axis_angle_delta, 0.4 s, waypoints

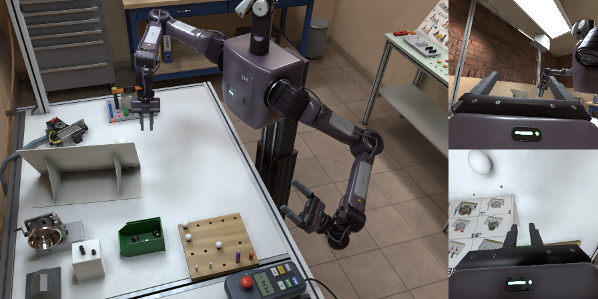R 421 -225 223, 15 17 -97, -89 45 -5, 25. L 250 444 319, 45 -69 57, -84 -55 0, 110. Base. Camera 960 1052 1282, -45 -61 -65, -82 57 3

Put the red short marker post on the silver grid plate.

right position: -1.5 6.9 1.3; rotation: 0.38 0.87 -0.32 3.6
left position: 0.0 0.1 -0.1
base: 0.0 0.0 0.0
